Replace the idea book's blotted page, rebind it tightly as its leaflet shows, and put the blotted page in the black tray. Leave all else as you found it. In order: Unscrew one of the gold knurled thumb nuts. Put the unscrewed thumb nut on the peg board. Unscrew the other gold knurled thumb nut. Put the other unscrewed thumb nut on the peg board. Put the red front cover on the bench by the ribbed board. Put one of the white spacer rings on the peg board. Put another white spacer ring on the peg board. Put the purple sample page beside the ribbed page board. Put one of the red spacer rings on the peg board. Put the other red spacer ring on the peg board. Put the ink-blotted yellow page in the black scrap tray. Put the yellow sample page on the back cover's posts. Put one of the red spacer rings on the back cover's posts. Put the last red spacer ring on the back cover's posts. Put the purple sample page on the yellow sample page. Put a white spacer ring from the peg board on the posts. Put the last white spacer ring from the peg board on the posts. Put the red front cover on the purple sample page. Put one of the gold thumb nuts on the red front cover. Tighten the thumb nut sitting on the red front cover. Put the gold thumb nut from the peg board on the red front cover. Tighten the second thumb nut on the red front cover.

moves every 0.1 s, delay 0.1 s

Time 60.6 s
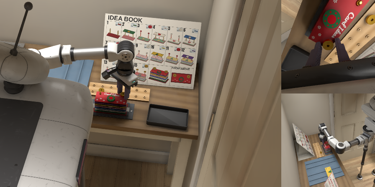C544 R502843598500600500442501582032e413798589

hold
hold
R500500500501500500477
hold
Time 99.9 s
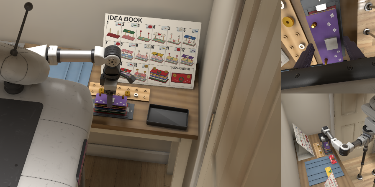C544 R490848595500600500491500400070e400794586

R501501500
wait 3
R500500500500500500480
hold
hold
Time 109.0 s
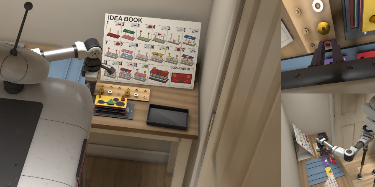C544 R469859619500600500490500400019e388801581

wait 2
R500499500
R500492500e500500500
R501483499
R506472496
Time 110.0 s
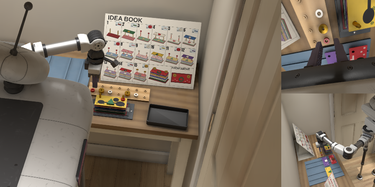C544 R474845616500600500490500400028e391795582

R540489474
R541494473
R540497473
R536501476
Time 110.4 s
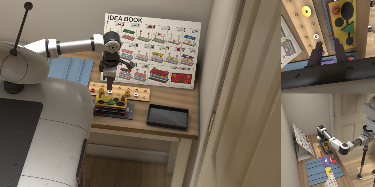C544 R490840606499600500490500400028e403791586

R529506480
R517515488
R506522496
R500521500
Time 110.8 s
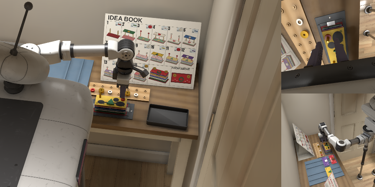C544 R502842598499600500490500400028e413791588

R500515500
R500508500
hold
hold
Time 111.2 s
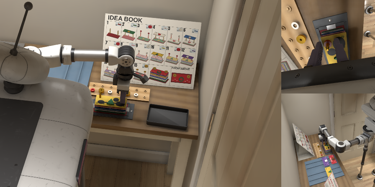C544 R502849597500600500490500400028e413794589

hold
R500500500500499500483
hold
hold
hold
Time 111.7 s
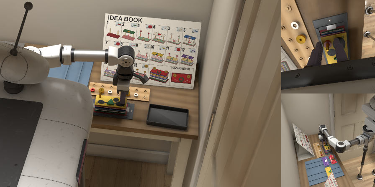C544 R502849597500600500491500400028e413794589

hold
hold
R500496500
R500488500500500499493
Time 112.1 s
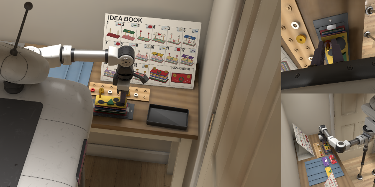C544 R502849598500600500491500400017e413794589

R500482500
R500479500e500493499
R498482506e500494499
R496487516e501498500
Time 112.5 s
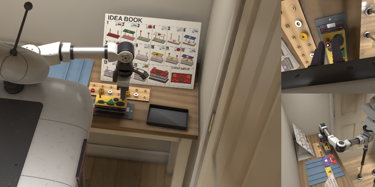C544 R502843598501600500491500400017e413792588

R493496528e499500500
R492506536
R492517535500501500500
R493527529
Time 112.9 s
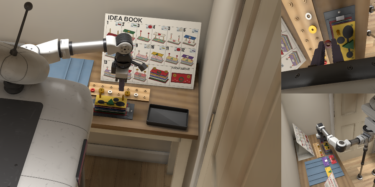C544 R500841607500600500491500400017e412792588

R495530519
R498527510
R499518504
hold
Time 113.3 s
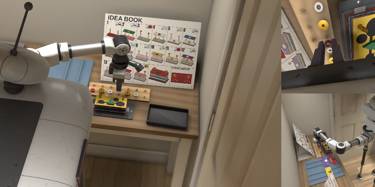C544 R498852616500600500490500400017e412797589

hold
hold
hold
R501506500
R501512501
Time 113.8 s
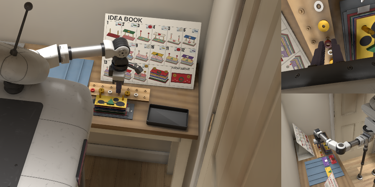C544 R498854616501600500490500400017e412798589

R500514501
R500511500
R500506500
R500502500
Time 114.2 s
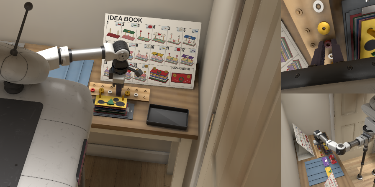C544 R498858616500600500490500400017e412801589

hold
hold
R500500500500500500511
hold
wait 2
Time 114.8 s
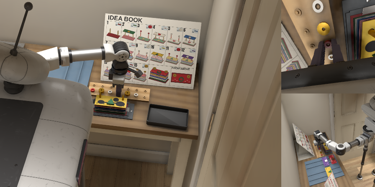C544 R498859616501600500490500400017e412801589

hold
hold
R500495500
R500485500
R500473500500500500540
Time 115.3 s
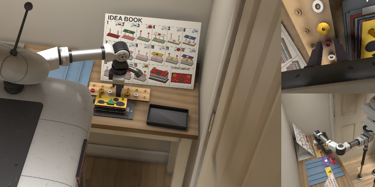C544 R498858616500600500490500400028e412801589

R500464500500500500540
R498458495500500500540
R495456485500500500540
R490465472500500500538
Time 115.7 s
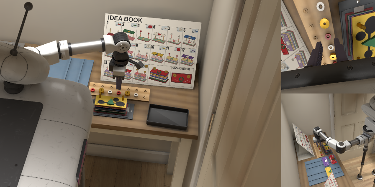C544 R498845616501600500490500400032e412794588

R485481460
R483500457e476502495
R485515461
R490526473
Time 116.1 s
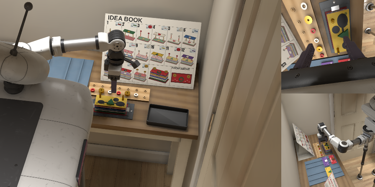C544 R493836602501600501490501400070e404789586

R496532487
R499530497
R500522500
R500513500
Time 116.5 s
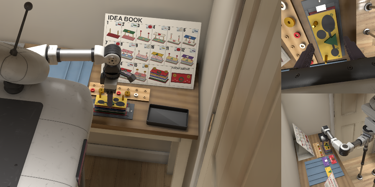C544 R490847595501600500490500400070e400795586

R500506500
hold
hold
hold
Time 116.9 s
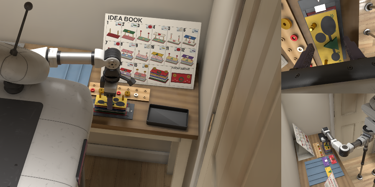C544 R490851595501600500490500400070e400796586

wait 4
R501500501500499501480
hold
R500500500500500500500
hold
hold
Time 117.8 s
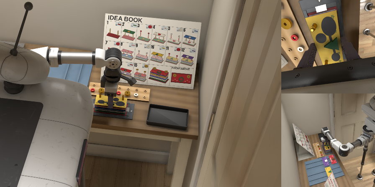C544 R490851595500600500491500400058e401796586

hold
R500495500
R500486500
R500479500
